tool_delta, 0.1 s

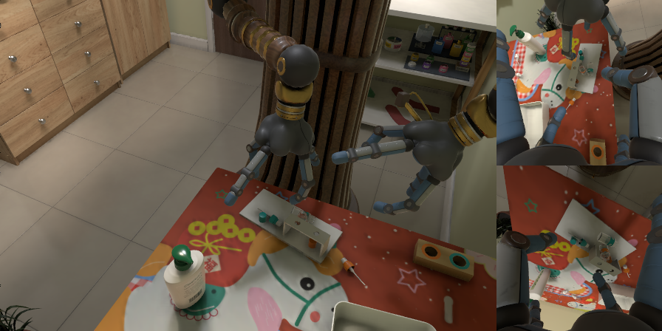R 64 639 604, -12 97 -22, 68 -8 -73, 106, tips 0 -69 179, 146 0 157, 0 56 179, -146 0 157. L 257 561 541, -66 75 6, -17 -23 96, 104, tips 0 69 179, 146 0 157, 0 -55 179, -146 0 157. Base. Camera 762, 0 69 72, 100 0 0

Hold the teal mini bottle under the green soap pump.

R526534508499499479482t500512500i500500500m500494500r500500500 L485504494496506505478t500488500i500500500m500513500 B500500500
